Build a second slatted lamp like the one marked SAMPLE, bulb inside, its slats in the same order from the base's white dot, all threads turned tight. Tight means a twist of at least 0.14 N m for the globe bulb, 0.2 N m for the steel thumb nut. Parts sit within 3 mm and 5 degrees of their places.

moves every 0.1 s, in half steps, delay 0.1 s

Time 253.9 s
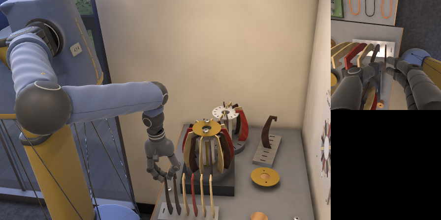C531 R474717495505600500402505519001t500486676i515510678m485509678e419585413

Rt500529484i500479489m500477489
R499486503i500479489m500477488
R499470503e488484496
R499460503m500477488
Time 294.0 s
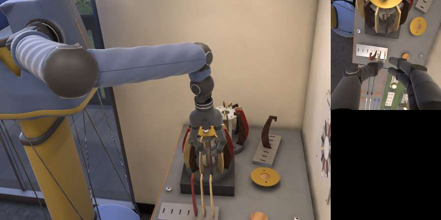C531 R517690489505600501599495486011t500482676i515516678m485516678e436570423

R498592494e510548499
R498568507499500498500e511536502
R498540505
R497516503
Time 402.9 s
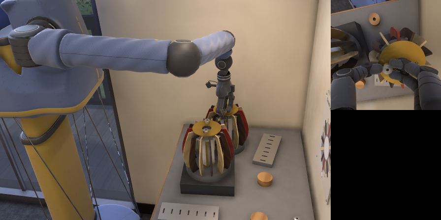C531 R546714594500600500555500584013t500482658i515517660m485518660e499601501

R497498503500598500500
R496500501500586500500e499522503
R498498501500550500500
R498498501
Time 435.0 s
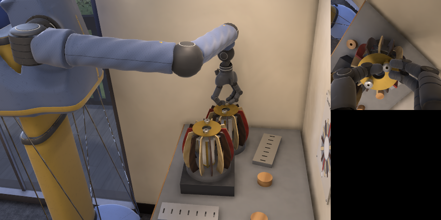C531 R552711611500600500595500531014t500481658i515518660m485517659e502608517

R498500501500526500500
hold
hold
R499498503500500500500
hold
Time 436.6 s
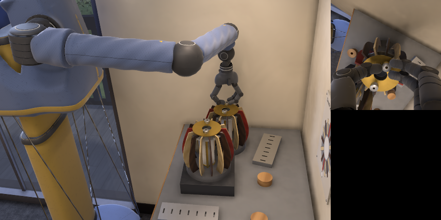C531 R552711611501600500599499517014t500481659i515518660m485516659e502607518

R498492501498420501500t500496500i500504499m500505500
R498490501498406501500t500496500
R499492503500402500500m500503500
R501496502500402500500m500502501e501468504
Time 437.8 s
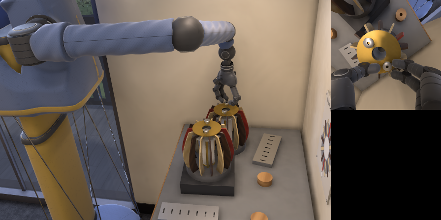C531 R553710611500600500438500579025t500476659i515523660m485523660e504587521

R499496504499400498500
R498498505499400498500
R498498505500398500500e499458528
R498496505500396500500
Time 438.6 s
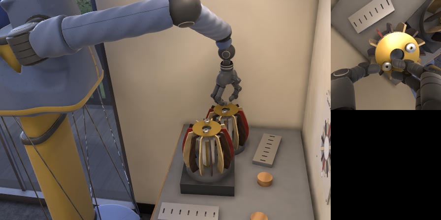C531 R553710612500600500419500441025t500476659i515523660m485523660e503568531

R497496503499392498500
R495498504499390498500
R495498504500390500500
R496498501498392501500e489458548
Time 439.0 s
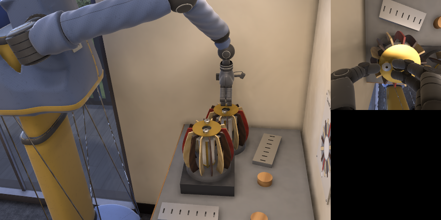C531 R552710612501600500487500401025t500476659i515523660m485523660e501557539

R496500499500392500500
R496502501500390500500
R496504501500390500500
R496504501500414500500
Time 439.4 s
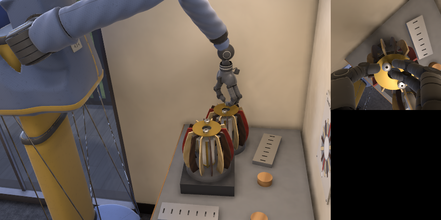C531 R552711612500600500563500423025t500476659i515523660m485523660e499548548

R498500501500458500500
hold
hold
hold
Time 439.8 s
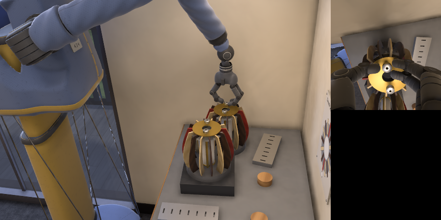C531 R552712612500600500588500453025t500476659i515523660m485523660e497544554

hold
hold
R497496503
hold
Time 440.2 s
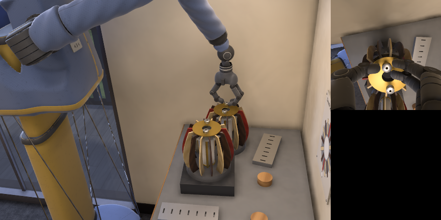C531 R552711612500600500588500453025t500476659i515523660m485523660e497544554

hold
hold
R497498503500502500500t500505500i500495500m500495500
R498498505500504500500e506518494
R499498504500508500500t500505500i500495500m500495500
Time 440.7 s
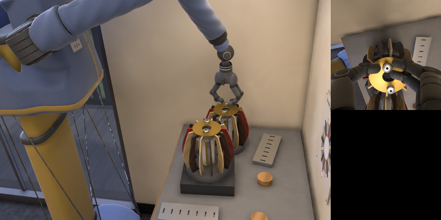C531 R551711612500600500588500452021t500478659i515521660m485521660e497544554

R499498503500516500500t500503500i500495500m500500499
R497498503500534500500t500503500m500501500
R498498505500554500500t500499499i500499499m500498499
R499498503500578500500t500501498i500499498m500495498
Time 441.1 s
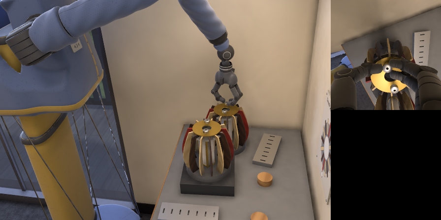C531 R552711612500600500577500436014t500482659i515516660m485521660e498547551

R499500503500596500500t500502497i500497497m500493497
R499500503500606500500t500503498i500497499
R499500504500608500500t500503499m500493498
R498500505500608500500i500497499
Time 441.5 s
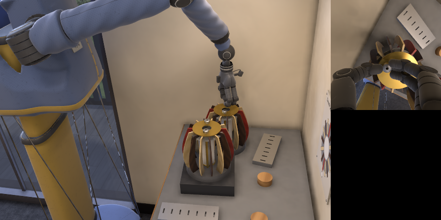C531 R553711612500600500516500401013t500482657i515515659m485520660e501555542

R498500505500608500500t500503499m500492498e511556471
R497500503500608500500t500504499i500496499m500492497
R498500505500606500500
R498500505500608500500
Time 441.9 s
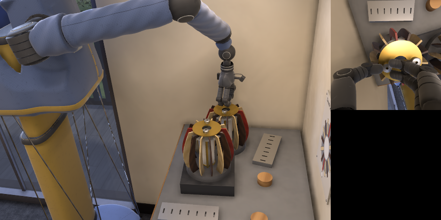C531 R553711612500600500440500420013t500482657i515515659m485520661e503565533

R498502505500606500500i500496498e505554479
R496502506500604500500i500495498m500491496
R496502506500604500500
R496502506500604500500e502548489
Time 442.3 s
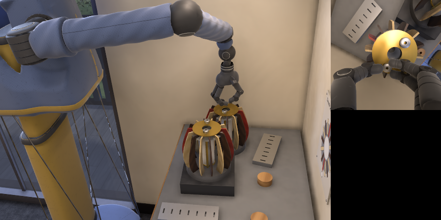C531 R553711611500600500401500487013t500482658i515515660m485520661e504576527

R498502505500602500500
R498502507500602500500
R498502507500602500500
R498502507500602500500
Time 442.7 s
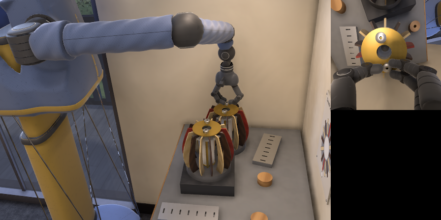C531 R552711611500600500419500559013t500482658i515515660m485520661e504585523

R499502504500602500500e497540492
R499502504500602500500
R499502504500600500500
R499502504500600500500
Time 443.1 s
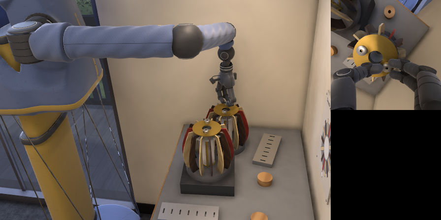C531 R552711611500600500482500598013t500482658i515514660m485519661e503593520

R499502504500598500500
R499502504500598500500e497532497
R499502504500598500500
R499502503499598498500
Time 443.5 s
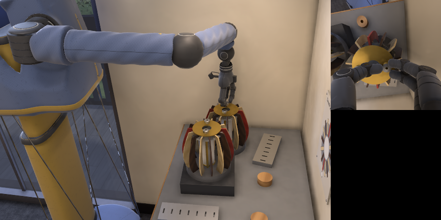C531 R552711611500600500552500585013t500481658i515514660m485519661e503601519

R499502503499598498500
R499502503500594500500
R498502501500564500500e499516503
R498502501500526500500
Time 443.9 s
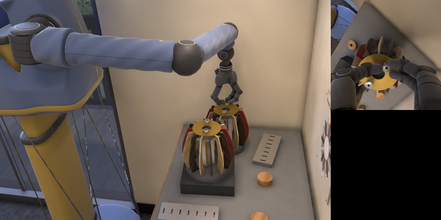C531 R552711612500600500595500532013t500481658i515514660m485519661e502608518

hold
hold
R499498503500500500500
hold
hold
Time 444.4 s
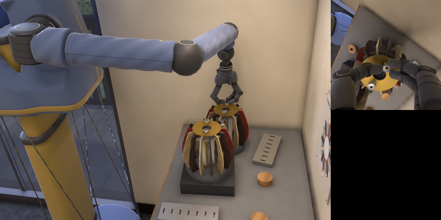C531 R552711612500600500596500526013t500481658i515514660m485519661e502608518

hold
R499498503500500500500
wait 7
R498500501499492498500t500504499m500493497e500494500
R497502499499480498500t500502500i500499499m500497499e502478499
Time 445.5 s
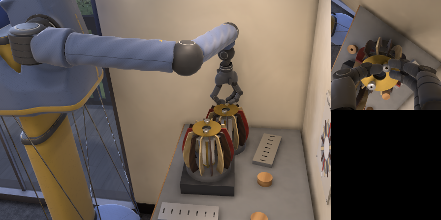C531 R552711612500600500596500527013t500481658i515514660m485519661e502608519

R497500499499462498500t500499500i500501500m500501500
R499496498500442500500t500498500i500502500m500502500
R499494498500422500500t500496500i500503500m500503500
R500492500500408500500t500495500i500504500m500505500
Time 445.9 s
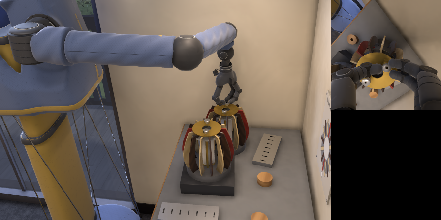C531 R552711611500600500582500558015t500480658i515516660m485520661e503603518

R501492502500400500500i500507500m500503500e506466511
R501494502500398500500t500498501i500506500m500502499e503460509
R501496502500400500500m500500499
R501496504500400500500
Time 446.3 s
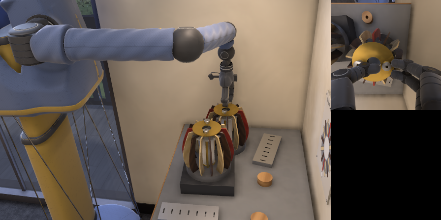C531 R552710611500600500521500598025t500476658i515522660m485524661e503596519

R499500503500400500500
R501496504499398498500e503462514
R499496504499400498500
R499496504498400501500
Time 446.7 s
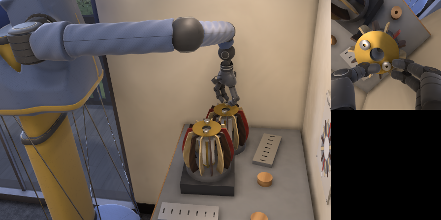C531 R553710611501600500448500585025t500476659i515523660m485523660e504588521

R499496503498400501500
R499496504500398500500e500462519
R499498504500396500500
R499498504500396500500e499458526
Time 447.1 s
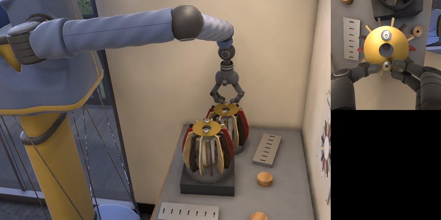C531 R553710611500600500403500526025t500476659i515523660m485523660e504579525

R498498505500396500500
R498496505500396500500
R497496503500394500500e496456531
R497496503500394500500
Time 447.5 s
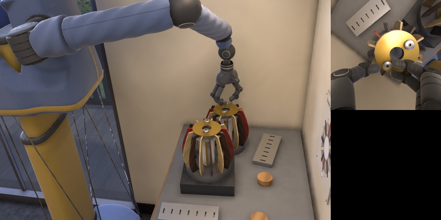C531 R553710612500600500413500450025t500476659i515523660m485523660e503570530

R496496506500394500500
R495498504500392500500
R497498503500390500500
R494498502500390500500e489454546
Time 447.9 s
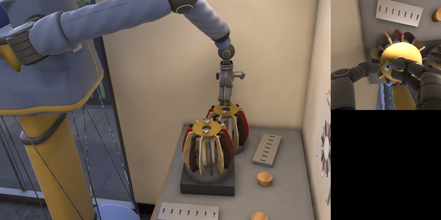C531 R552710612500600500476500403025t500476659i515523660m485523660e502559538

R496498501499390498500
R496498501500390500500
R494502502500390500500
R496506499500390500500
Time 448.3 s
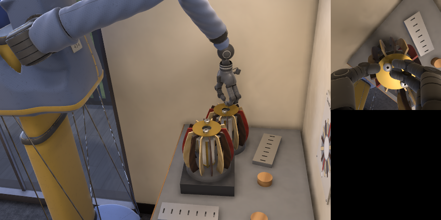C531 R552710612500600500556500417025t500476659i515523660m485523660e499549548

R498504501500416500500
R498500501500458500500
hold
hold
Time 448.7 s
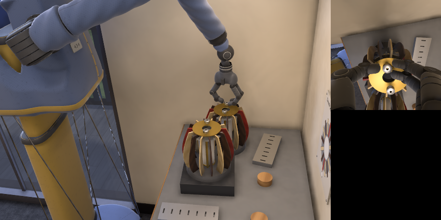C531 R552712612500600500589500454025t500476659i515523660m485523660e497544556

hold
R499498503500502500500t500506500i500495500m500495500
R499498504500504500500e507518489
R499498503500510500500i500495500m500495500e507518485
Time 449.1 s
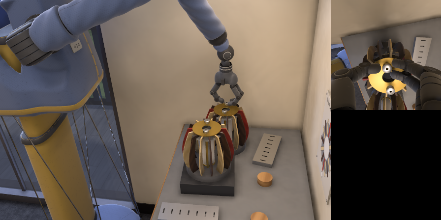C531 R552712612500600500588500453020t500479659i515521660m485521660e497544556

R499498503500516500500t500503500i500495500m500500499e506516487
R497496503500532500500t500499499i500499500m500498499
R497498503500554500500t500501498i500499499m500496498
R499498504500578500500t500503497i500498498m500494498
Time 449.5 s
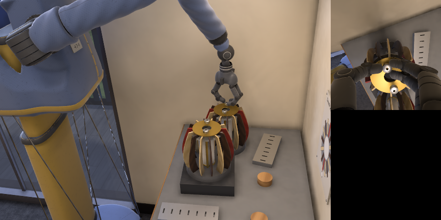C531 R552711612500600500577500437016t500481658i515517660m485521660e498546552

R499500504500598500500m500493497
R499500504500606500500
R499500504500608500500t500503499i500498499m500492497
R499500504500608500500
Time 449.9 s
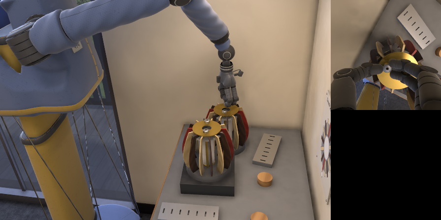C531 R553711612500600500517500401013t500483657i515515658m485521661e501554543

R500500506500608500500e510552469
R499500504500608500500
R498500505500608500500
R498500505500608500500i500497499
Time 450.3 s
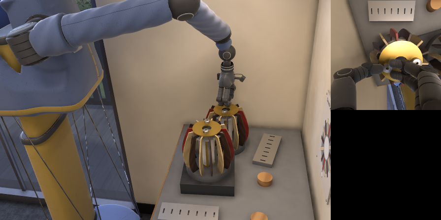C531 R553711612500600500441500420013t500483657i515516659m485521661e503564535

R498500505500606500500
R498500507500606500500e505550483
R498500507500604500500
R498500507500602500500
